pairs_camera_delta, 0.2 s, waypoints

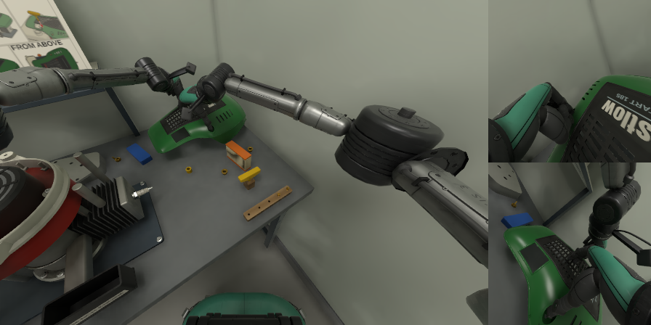R -165 -159 561, -7 36 93, -84 -53 14, 96, tips 23 -19 121, 24 95 126, 6 95 126, -10 40 59, -21 40 54. L -241 -257 654, 10 38 92, 27 88 -39, 0, tips 21 -44 80, 18 -46 124, 6 -43 74, -10 -40 66, -22 -39 60. Base. Head 0 35. Camera 445, 0 -66 -75

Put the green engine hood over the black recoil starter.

R: position x=+0 y=-18 z=-22 rotation rx=+0.3 ry=-0.2 rz=-0.4 grip=-11 thumb thumb_x=-8 thumb_y=+21 thumb_z=+5 index index_x=+0 index_y=-1 index_z=+0 middle middle_x=+0 middle_y=-1 middle_z=+0 ring ring_x=+0 ring_y=+1 ring_z=-1 little little_x=+0 little_y=+1 little_z=-1 | L: position x=+8 y=-14 z=-24 rotation rx=-0.2 ry=+0.6 rz=+0.2 thumb thumb_x=-1 thumb_y=+0 thumb_z=+0 index index_x=+5 index_y=+25 index_z=-13 middle middle_x=+0 middle_y=+0 middle_z=+1 ring ring_x=+0 ring_y=+0 ring_z=+0 little little_x=+0 little_y=+0 little_z=+0 | base forward=+0 left=+0 turn_left=+0.0 | head pan=+0.1 tilt=+0.0
